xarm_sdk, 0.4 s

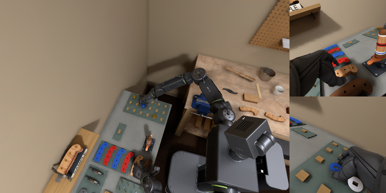R 573 -319 7, 3 42 -91, 100 0 3, 14, tips 12 20 104, 13 56 105, 5 37 55, -8 34 50, -18 33 45. L 474 122 83, 0 -40 -92, -99 12 -5, 24, tips 13 -14 104, 13 -64 106, 6 -36 62, -8 -34 55, -18 -33 50. Base. Camera 409 237 1122, 14 -50 -86, -97 -25 -1
right.set_servo_cartesian([573.3, -319.4, 7.1, 178.0, -25.0, 91.1])
right.set_gripper_position(143)
right.move_thumb(12.5, 20.5, 104.1)
right.move_index(13.2, 56.5, 105.1)
right.move_middle(5.3, 36.8, 55.3)
right.move_ring(-8.3, 33.8, 50.1)
right.move_little(-17.7, 33.0, 45.3)
left.set_servo_cartesian([474.4, 121.9, 83.4, -176.8, -23.4, -98.4])
left.set_gripper_position(250)
left.move_thumb(12.7, -14.1, 104.1)
left.move_index(12.9, -64.5, 105.7)
left.move_middle(5.6, -36.3, 62.0)
left.move_ring(-8.1, -33.8, 55.4)
left.move_little(-18.3, -33.1, 49.8)
base.move(0.0, 0.0, 0.0)

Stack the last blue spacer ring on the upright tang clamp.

right.set_servo_cartesian([569.4, -308.7, 22.6, 178.0, -24.9, 91.1])
right.set_gripper_position(4)
right.move_thumb(13.7, 34.8, 100.3)
right.move_index(14.5, 42.7, 101.1)
right.move_middle(5.3, 37.8, 53.0)
right.move_ring(-8.3, 34.7, 47.7)
right.move_little(-17.7, 34.0, 43.0)
left.set_servo_cartesian([474.4, 121.7, 83.4, -176.8, -23.3, -98.3])
left.move_thumb(12.6, -14.1, 104.1)
left.move_index(12.8, -64.6, 105.7)
left.move_middle(5.6, -36.5, 61.7)
left.move_ring(-8.1, -33.8, 54.7)
left.move_little(-18.2, -33.1, 49.9)
base.move(-0.1, -0.1, 0.0)
